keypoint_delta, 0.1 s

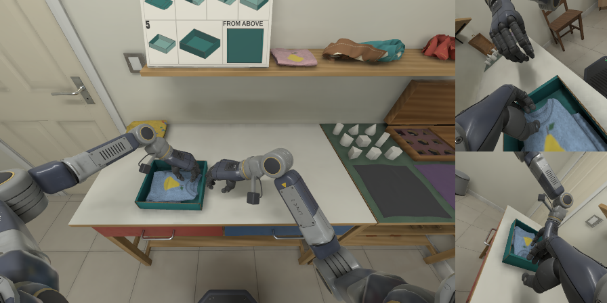R -32 517 330, -23 97 8, -92 -25 30, 27, tips 14 26 124, 21 68 125, 4 68 126, -12 69 122, -27 70 109. L -159 577 411, -2 100 0, -100 -2 -2, 22, tips 15 -29 124, 21 -65 126, 4 -66 125, -13 -66 122, -27 -68 109. Base. Head 0 46. Camera 1445, 0 72 70, 100 0 0

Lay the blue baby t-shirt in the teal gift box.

R500500500504501499495499501t500501500i500500500m500500500r500500500l500499500 L503513499496500500505500500t500501500i500500500m500500500r500500500l500500500 B500500500 E500499
